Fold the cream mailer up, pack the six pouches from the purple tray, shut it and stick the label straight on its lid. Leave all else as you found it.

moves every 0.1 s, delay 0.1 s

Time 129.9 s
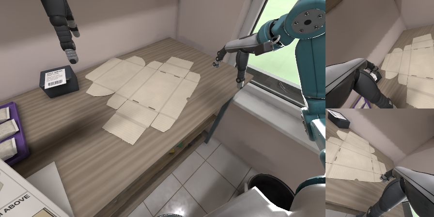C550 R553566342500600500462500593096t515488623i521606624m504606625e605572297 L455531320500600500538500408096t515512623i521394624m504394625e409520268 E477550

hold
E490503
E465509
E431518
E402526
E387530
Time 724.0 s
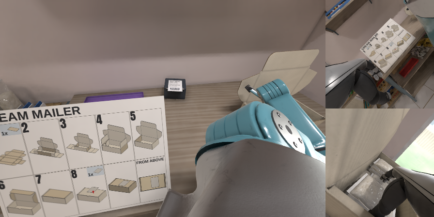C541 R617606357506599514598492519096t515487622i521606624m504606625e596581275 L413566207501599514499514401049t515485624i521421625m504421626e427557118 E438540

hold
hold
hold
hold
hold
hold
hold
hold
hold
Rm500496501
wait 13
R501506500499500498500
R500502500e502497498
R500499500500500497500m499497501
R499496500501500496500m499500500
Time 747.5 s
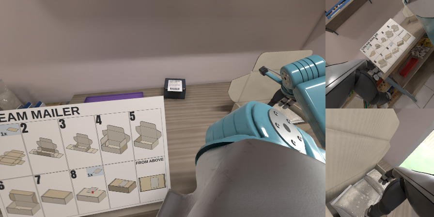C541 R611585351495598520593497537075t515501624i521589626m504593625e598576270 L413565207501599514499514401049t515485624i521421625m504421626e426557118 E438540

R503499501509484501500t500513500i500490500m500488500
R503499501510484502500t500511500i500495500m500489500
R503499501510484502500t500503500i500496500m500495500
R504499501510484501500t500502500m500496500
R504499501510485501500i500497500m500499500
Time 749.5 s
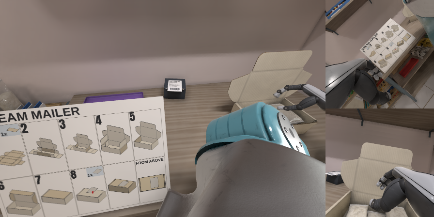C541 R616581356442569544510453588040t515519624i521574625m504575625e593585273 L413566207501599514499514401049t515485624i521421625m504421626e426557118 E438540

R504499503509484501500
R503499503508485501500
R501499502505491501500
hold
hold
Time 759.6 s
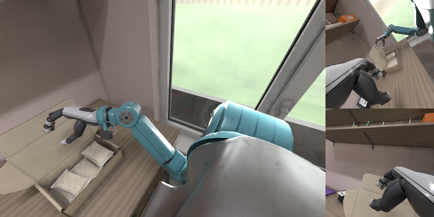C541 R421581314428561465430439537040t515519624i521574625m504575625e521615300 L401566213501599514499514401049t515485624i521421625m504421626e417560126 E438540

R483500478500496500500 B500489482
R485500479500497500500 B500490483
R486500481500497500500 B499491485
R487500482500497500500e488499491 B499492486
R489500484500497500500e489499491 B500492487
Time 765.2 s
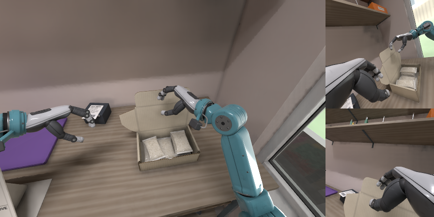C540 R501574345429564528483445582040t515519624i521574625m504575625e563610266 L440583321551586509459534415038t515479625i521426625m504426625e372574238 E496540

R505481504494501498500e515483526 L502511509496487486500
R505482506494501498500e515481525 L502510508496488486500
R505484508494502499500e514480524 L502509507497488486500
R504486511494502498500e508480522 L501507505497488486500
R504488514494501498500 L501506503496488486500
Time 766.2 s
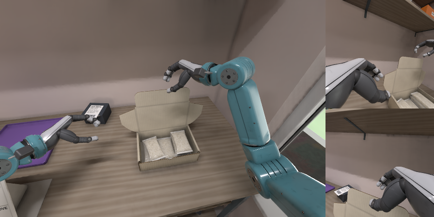C540 R506562358434574516483465592040t515519624i521574625m504575625e570590290 L442590328580554528516527405040t515481625i521426625m504426625e382591226 E496540

R501505510498500499500 L502507508496489485500
R501504504 L503509513496489485500
L504512518497489485500
L506515527497489485500
L508518534498490485500
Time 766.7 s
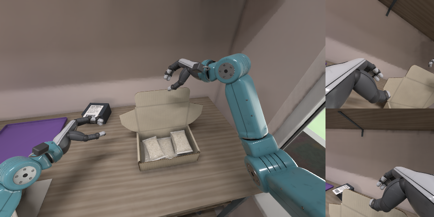C540 R507563363435575513483469594040t515519624i521574625m504575625e570588292 L444594336585530544543510410040t515481625i521426625m504426625e397605225 E496540

L511517531498492488500
L510513523499494491500
L506507512
L502502504
hold
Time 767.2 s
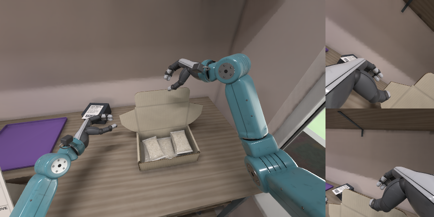C540 R507563363435575513483469594040t515519624i521574625m504575625e570588292 L448600348584517552553500415040t515481625i521426625m504426625e413613233 E496540

hold
hold
R500509501
R499519502
R499522502
R500520501
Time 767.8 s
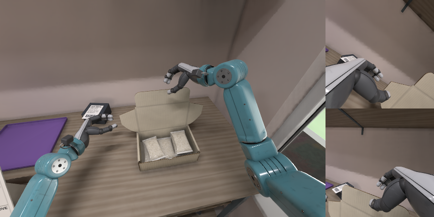C540 R507568364435575513483469594040t515519624i521574625m504575625e570590290 L448600348584517552553501415040t515481625i521426625m504426625e414613233 E496540

R500518500
R500515500500501500500
R500510500
hold
hold
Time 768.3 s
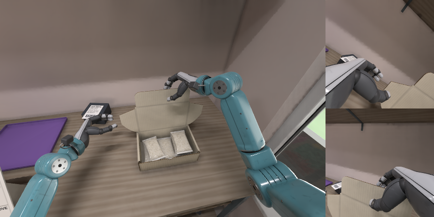C540 R507576364435575514484469594040t515519624i521574625m504575625e571594286 L448600348584517552553501415040t515481625i521426625m504426625e414613233 E496540

hold
Rt500505500i500495500m500495500
hold
Ri500495500m500495500
Rt500504500i500495500m500495500
Ri500495500m500495500
Rt500503500i500495500m500495500
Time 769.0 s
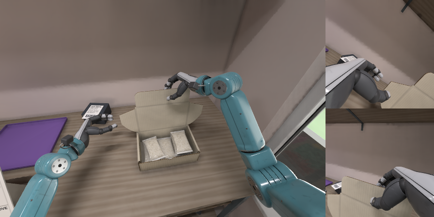C540 R507576364435575514484469594029t515525624i521568625m504568625e571594286 L448600348584517552553501415040t515481625i521426625m504426625e414613233 E496540

Rt500504500i500495500m500495500
Ri500495500m500495500
Rt500504500i500495500m500495500
Rt500504500i500495500m500495500
Rt499504500i500495500m500495500
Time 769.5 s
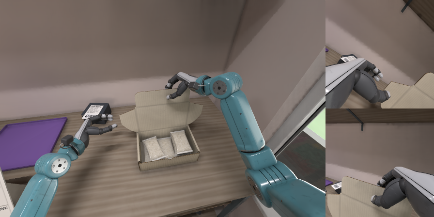C540 R507576364435575514484469594016t516530624i521560625m504561625e571594286 L448600348584517552553501415040t515481625i521426625m504426625e414613233 E496540

Rt499504500i500495500m500495500
Rt500504500i500494500m500495500
Rt500505500i500495500m500495500
Rt500505500m500496500
Rt500501500i500497499m500499500
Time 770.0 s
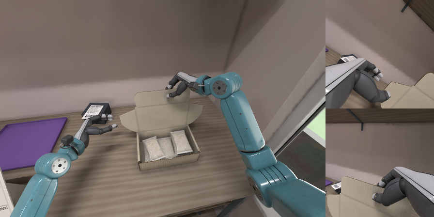C540 R507576364435575514484469594003t515535624i521553626m504553626e571594286 L448600348584517552553501415040t515481625i521426625m504426625e414613233 E496540

Rt501514495i499488495m500496498
Rt503528487i498479490m501492495
Rt505537479i498474485m501489492
Rt505535480m501490493
Rt504535481i497473485m500489494
hold
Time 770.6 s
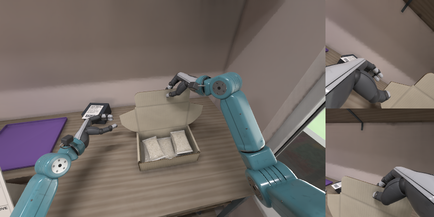C540 R507576364435575514484469594000t516539623i521551625m507550624e571594286 L448600348584517552553501415040t515481625i521426625m504426625e414613233 E496540

hold
hold
hold
hold
R501500496504500501500
R503501489511499502500
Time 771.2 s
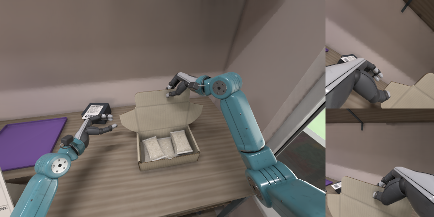C540 R507576364435575514484469594000t516539624i521551626m502549624e571594286 L448600348584517552553501415040t515481625i521426625m504426625e414613233 E496540

R504503484515499503500
R504504483517500503500
R503505485517500503500
R503507487517500503500
R502509488517500503500
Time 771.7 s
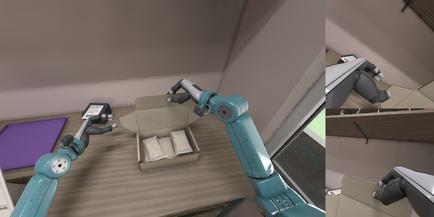C540 R508576356431564534486443581000t516539624i521551626m502548624e574604274 L448600348584517552553501415040t515481625i521426625m504426625e414613233 E496540

R502511489518500503500
R502514490517499503500
R501518491517499502500t502535481i497472484
R501521493517500502500
R500524496516500503500
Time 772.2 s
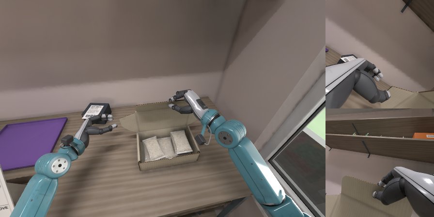C540 R509579351428545552490418557000t517540623i521552626m502549624e581609260 L448600348584517552553501415040t515481625i521426625m504426625e414613233 E496540

R499528501515500503500t504534481i497472485
R498532506515501502500
R499528506511501501500
R500519503i497475487m504485492
hold
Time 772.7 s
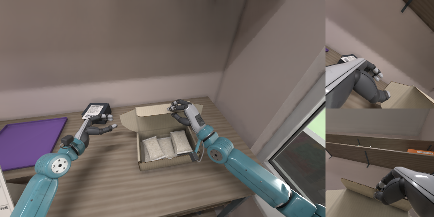C540 R509586351426526563495406533000t515539624i521550625m501553626e594603262 L448600348584517552553501415040t515481625i521426625m504426625e414613233 E496540

R500510502497499498500
Rt506536480m502483490
hold
hold
R499511500495500498500t503519492i498487495m500491496
R498514498492500498500t499500500i500499500m499500500
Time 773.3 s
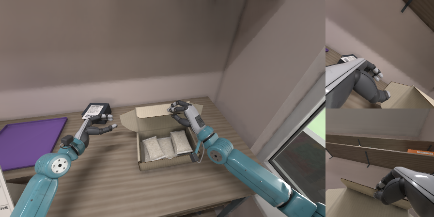C540 R509588351426525563495405532000t515539624i522550625m504554626e595602262 L448600348584517552553501415040t515481625i521426625m504426625e414613233 E496540

R498517497490499497500t500499500i500501500m500501500
R499518498490499497500t501499500i501502500
R498518499490500497500t502499500i500502500m501498499
R498517499490500497500t502499499i500505501m500496498
R497518498490499497500t502495499i500513498m500499496
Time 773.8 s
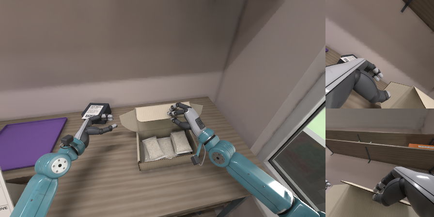C540 R509592349427533560494410542009t513534625i522552626m504564628e593605258 L448600348584517552553501415040t515481625i521426625m504426625e414613233 E496540

R497518498490499497500t502489499i501521497m500501495
R497519501489499497500t502483499i500522496m501503494
R497518506489499498500t501480499i499519500m501507495
R498516508t500484500i499514502m500512497
R498514509497500499500t499493501m499510499
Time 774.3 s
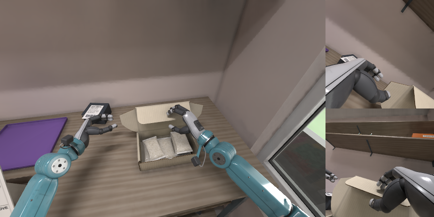C540 R509598349428544553491417555046t516516624i522576624m505578624e590608255 L448600348584517552553501415040t515481625i521426625m504426625e414613233 E496540

R498512509500500499500m499505500
R499511508501500500500
Rm499496501
R500506502499500499500m498493501
Rm498490502
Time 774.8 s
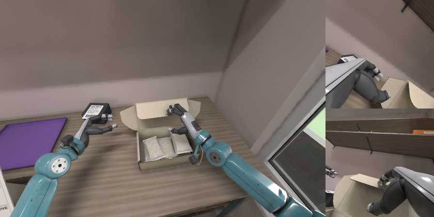C540 R508602352428543554491417554065t515509624i521584626m505593623e591606259 L448600348584517552553501415040t515481625i521426625m504426625e414613233 E496540

Rm498489501
R500505502m499488501
Rm499489500
Rm500490500
hold
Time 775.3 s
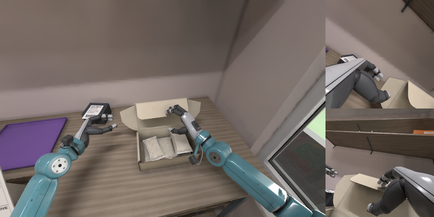C540 R508603352428543554490416554060t515509624i521584626m504585625e591605259 L448600348584517552553501415040t515481625i521426625m504426625e414613233 E496540

hold
hold
R500504502m500497500
R500505503
Rm500498500
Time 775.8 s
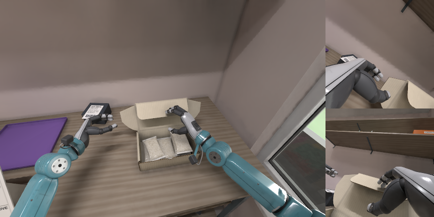C540 R508603352428544554490417554059t515509625i521584626m504582625e592605259 L448600348584517552553501415040t515481625i521426625m504426625e414613233 E496540

Rm499499500
hold
Rm499499500
Rm499500500
R500502500498500500500m500500499
R501493493495500499500
R502481486492500498500
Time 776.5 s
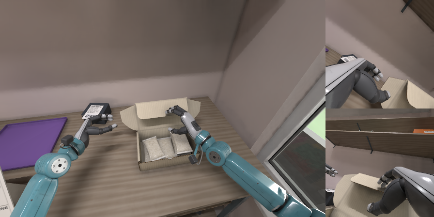C540 R508603352428544553490417555059t515509625i521584626m504584625e591605259 L448600348584517552553501415040t515481625i521426625m504426625e414613233 E496540

R503473484489500498500e464523474
R503469484486500497500
R505465479486500497500m500500501
R509465473487500499500m500501501
R521478470488496503500
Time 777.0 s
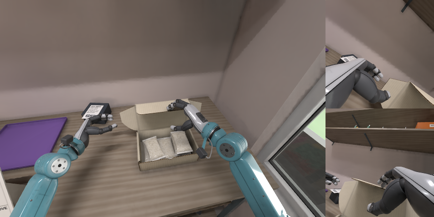C541 R510589343430557543487430571059t515509625i521584626m504583625e577614250 L448600348584517552553500415040t515481625i521426625m504426625e414613233 E496540

R532495470489493508500
R538506477489492511500e544489475
R540509486489493513500e539487476
R539511502488497513500
R538513516487501513500
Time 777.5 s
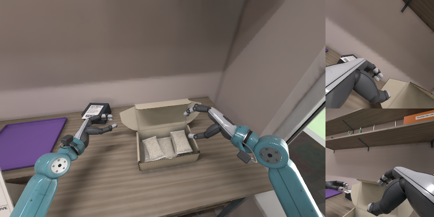C540 R526585329418553524488445582060t515509625i521584626m504584626e592610240 L448600348584517552553501415040t515481625i521426625m504426625e414613233 E496540

R535513527487504513500
R533513533487506512500
R531513536487506511500
R530513536487506511500
R527513536487507511500
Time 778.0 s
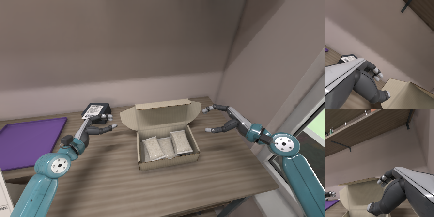C540 R544591342409537518505465594060t515509625i521584626m504584626e596607244 L448600348584517552553501415040t515481625i521426625m504426625e414613233 E496540

R524514536487507511500
R517514537486505511500
R511513536486504511500
R504511529489503508500
R499509520492502505500
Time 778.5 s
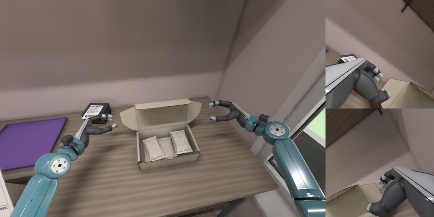C540 R555598362404521520518492598060t515509625i521584626m504584626e594605258 L448600348584517552553501415040t515481625i521426625m504426625e414613233 E496540

R497505510496501503500
R499502503499501501500
hold
R500500500
hold
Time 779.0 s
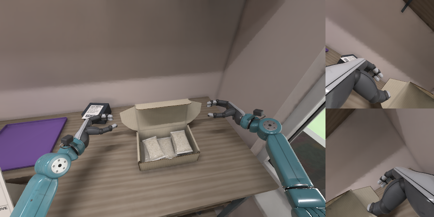C540 R555600367404517520520500598060t515509625i521584626m504584626e592604263 L448600348584517552553501415040t515481625i521426625m504426625e414613233 E496540

hold
R492501507500500499500t500502500i500498500m500497500 L505501509499500500500
R484502513500500498500t500508500i500492500m500495500 L511503518498500501500
R479504513t500510500i500491500m500495500 L515504520
R478505508t500504500i500495500m500495500 L517504517
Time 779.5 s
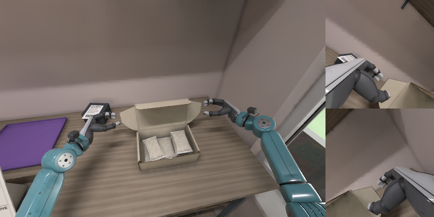C541 R551601371404519520520500598051t515513625i521579626m504581626e590603265 L452601353584519552553500415040t515481625i521426625m504426625e416613237 E496540

R478504505500501500500t500504500i500497500m500495500 L519504513
R479504504t501504499i500496499m500498499 L519504511e515501511
R487503503t501515497i500488498m500495499 L511503507e508500507
Rt500501500i500498500m500499500 L504501503e502500503
R499500500i500503501
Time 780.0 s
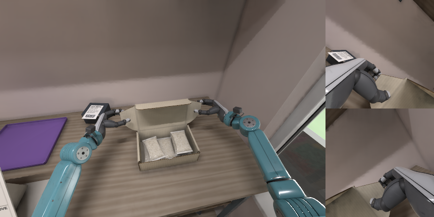C541 R541603373404519521521500598031t516525623i521569624m504574625e584604268 L459603359583519552553500415040t515481625i521426625m504426625e423614243 E496540

Ri500506501
Rt500501500i500497500m500497500 Lt500496500i500503500m500502500
Rt500505500i500494500m500495500 Lt500494500i500505500m500505500
Rm500495500 Li500505500
Rt500504500i500495500m500495500 Lt500495500i500505500m500505500
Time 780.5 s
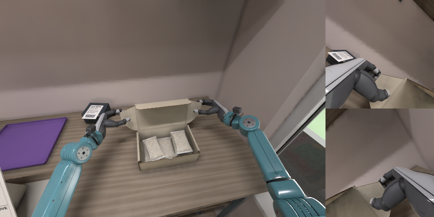C540 R541602374404519521521500598031t515524624i521569626m504571625e584604268 L460602359583519552553500415032t515477625i521429625m504429625e423614244 E496540

Rt500504500i500494500m500495500 Lt500495500i500505500m500505500
Ri500494500m500495500 Li500505500m500505500
Rt500504500i500494500m500495500 Lt500495500i500505500m500505500
Rt500504500i500494500m500495500 Lt500495500i500505500m500505500
Rt500504500i500494500m500495500 Li500505500m500505500
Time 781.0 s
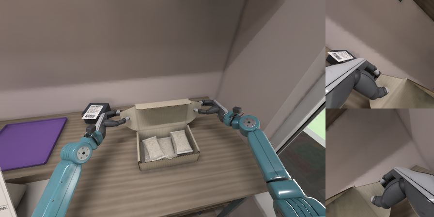C540 R541602373404519521521500598018t515529624i521560626m504563625e584604268 L460602359583519552553500415018t516470625i521437625m504437625e423614244 E496540

Rt500504500i500494500m500495500 Lt500495500i500505500m500505500
Rt500504500i500494500m500495500 Lt499495500i500505500m500505500
Rt500504500i500494500m500495500 Lt499495500i500506500m500505500
Rt500504500m500495500 Lt500495500i500506500m500505500
Rt499500500m500495500 Lt500495500i500506500m500505500
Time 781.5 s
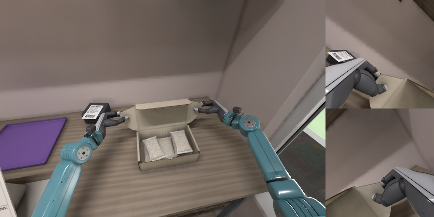C540 R541602374404519521521500598005t515534625i521553626m504556625e584604268 L460602359583519552553500415004t515463625i521445626m504444625e423614244 E496540

R500500500t500505498i500495498m500499499 Lt500498499i500502499m499500500
Rt501514496i499491497m500498498 L500500500t501491497i500506497m500501499
Rt502522492i499488495m500496497 Lt502482493i499512494m500503497e498500500
Rt503524491i498488495 Lt503475490i499512494m501506497e486496501
Rt502523491i498487494m500496498 L499500501500499500500m500504498e473491503
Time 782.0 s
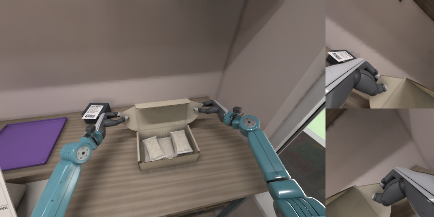C540 R541602373404519520521500598000t515535624i522549625m504550623e584604268 L460602359584519551553499415000t515462625i521449626m504448624e423613244 E496540

Rt502522492i498486494m500498499 Lt502478491i498513494m500505498e468488504
Li498514494e470487505
L499500500e473486506
Lm501506497e475486506
Le477486507
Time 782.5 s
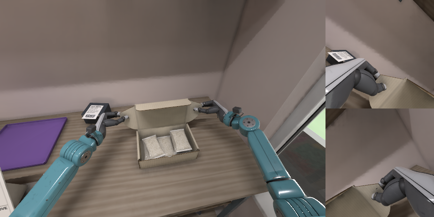C540 R541603373404519520521500598000t517535625i526547625m504549623e584604268 L460602359583519552553500415000t514461624i520448625m504447625e408608246 E496540

Le480485507
Le482485507
R501499496500502499500 L501500496499498501500e488491503
R500498485499507498500 L507499486498493502500e506508490
R497497475499512497500 L511498478498487503500e525523479
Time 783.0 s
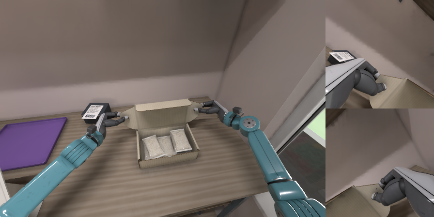C541 R541603372405520522523501597000t517535624i526547625m504550623e585604267 L460602357582520554555500417000t514460624i520448625m505447625e399601249 E496540

R493497474500515497500m501497498 L514498479499484503500t503480492m500509496e538528479
R488497478500517497500 L516497484499483502500e546526484
R485498483499517498500 L518498489498483501500e550522489
R484499485499517498500t502521492i493486494m500496499e449518475 L520498491498483501500e548516496
R483500487499517498500e448513478 L521498494499483501500e543510503
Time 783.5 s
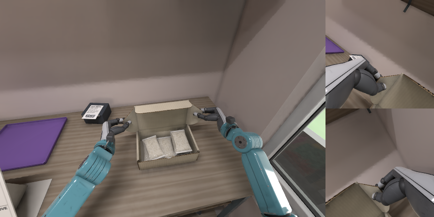C540 R539601362417526549551501586000t516536624i526548625m505549622e577614250 L465602349560526575578500437000t515460624i520448625m505448624e416613240 E496540

R481500487499516498500e449508479 L522499495499484500500e538506508
R478501487499513499500t504522491i497485493m500499499e455503480 L524501494499487500500e531502509
R478503485499509500500e467501481 L526503493499492500500e521500509
R483506484500504500500t502520492e489501483 L522506490499498499500e505499506
R488509486e506502487 L516508489m500508497e494499502
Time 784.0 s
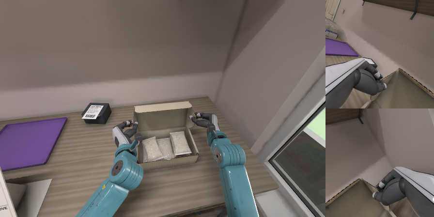C540 R534602356434528569572500569001t516539623i520555627m504554625e554617239 L472602346538528588592501460001t516460624i520443627m505444626e433615242 E496540

Re509501494 L512507494e494499501
L509505499499504499500i500520492m500512494e498500501
Le500500501
R491505499
L509503501
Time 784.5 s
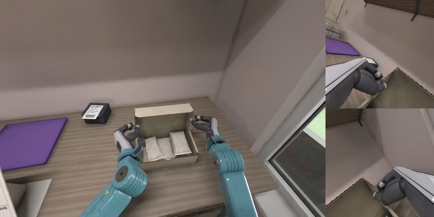C540 R533602354435527571573498568001t515539623i519556627m504555625e554618236 L473603344537527589592501461002t517459624i522442627m504443627e432615242 E496540

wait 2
Re521500505
Re536500509
Re540498512
Re540495513
Re540493515
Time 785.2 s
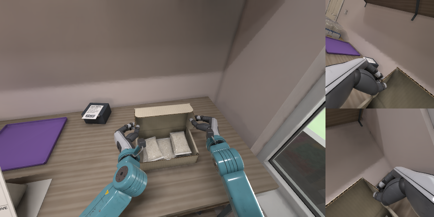C540 R533602354435527571573498568001t515539623i519556627m504555625e565618238 L473603343537527589592501461002t517459624i522442627m504443627e432615242 E496540

R490505499e532493514 L509502502
R488505498497497500500e515496508 L510502504
R486505497497498500500e501499503 L511502505499506499500
R485505496498498501500e498500501 Lt501480492m500511495
R485505496498498501500e498501501 L510502503
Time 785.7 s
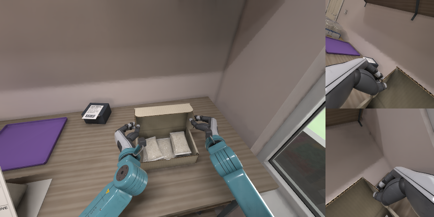C540 R533602353436528572574498567002t516539623i519557627m504556625e575616241 L474603344537527589592501461003t517459624i522441627m504442627e432615243 E496540

R484505496498498501500e496501501 L510502503
R484504496e495501501
R486505497498496501500e498500501
hold
R489505499
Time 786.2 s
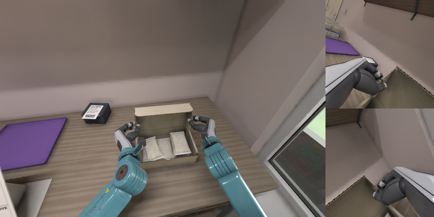C540 R531602352439527574577498564005t516540623i519560628m504559627e572616241 L474603344538527589592501461003t517459624i522441627m503442627e432615243 E496540

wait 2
R489508495 L510505499
R489511491498496501500 L511508495
R490513488 L512511493499506500500
R490515488 L512512492
R491517487 L511515492
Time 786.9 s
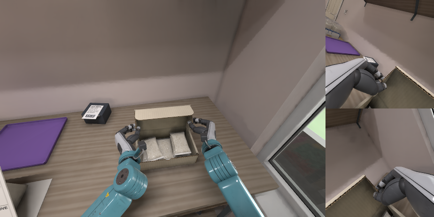C540 R531604350439527575577498564005t515540623i519560628m504559627e571617237 L474604342538526589592502460003t516460624i522441627m503442627e431616241 E496540

R491519487e509499488 L511517491
R491520488e511498490 L511518492
R492521489e512498491 L511519493497505499500
R492522489e510498491 L510520493
R492522491e507498491 L509519494
